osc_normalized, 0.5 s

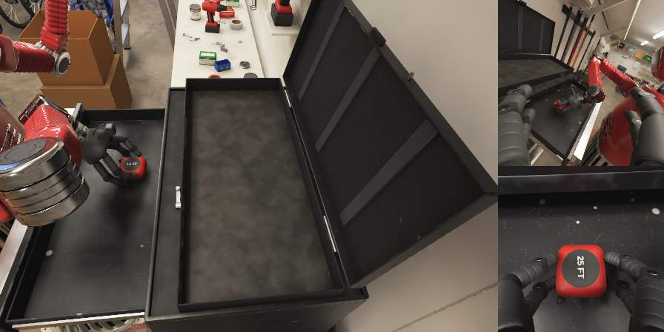R 385 30 26, 62 -1 -79, -1 -100 0, 63, tips 18 -39 147, 18 39 147, -18 39 146, -18 -40 146. L 250 362 329, 34 -94 -10, -85 -35 39, 126, tips 18 74 147, 18 -74 147, -18 -74 147, -18 74 147. Camera 607 -525 684, 13 63 -77, 99 -11 7

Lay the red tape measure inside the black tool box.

[0.023, 0.000, 0.254, 0.000, 0.000, 0.000, 0.28, 0.000, 0.073, -0.012, 0.000, -0.100, -0.027, 0.000, -0.099, -0.024, 0.000, 0.105, -0.025, 0.000, 0.000, 0.000, 0.000, 0.000, 0.000, -1.00, 0.000, 0.000, 0.000, 0.000, 0.000, 0.000, 0.000, 0.000, 0.000, 0.000, 0.000, 0.000]
